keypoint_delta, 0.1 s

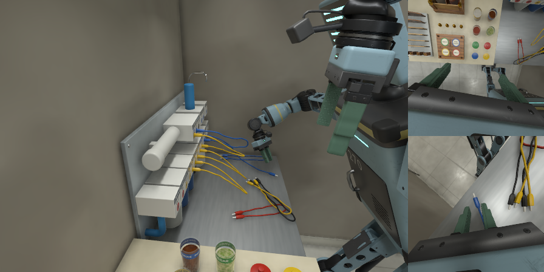R 337 604 1108, 35 86 -38, -74 1 -67, 25. L 193 132 332, -13 99 4, 32 0 95, 110. Base. Camera 693, -1 38 93, 100 3 0

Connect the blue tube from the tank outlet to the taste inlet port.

R497515497505499511511499505 L500500500 B500500500
